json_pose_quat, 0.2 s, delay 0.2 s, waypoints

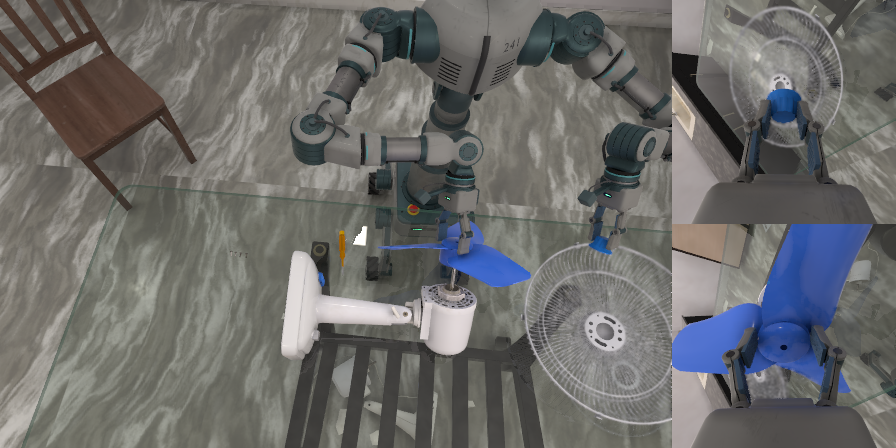R 506 -51 241, 68 0 -74, -65 -46 -60, 67. L 497 271 279, 57 6 -82, -71 -46 -53, 33. Base. Camera 939 -269 1204, -44 -5 -90, -5 100 -2
{"right": {"position": [0.506, -0.051, 0.241], "rotation": [0.188, -0.796, 0.485, -0.311], "gripper": 0.067}, "left": {"position": [0.497, 0.271, 0.279], "rotation": [0.178, -0.820, 0.488, -0.241], "gripper": 0.033}, "base": [0.000, 0.000, 0.000]}

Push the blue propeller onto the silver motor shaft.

{"right": {"position": [0.512, -0.052, 0.234], "rotation": [0.184, -0.795, 0.489, -0.310], "gripper": 0.058}, "left": {"position": [0.497, 0.270, 0.279], "gripper": 0.023}}
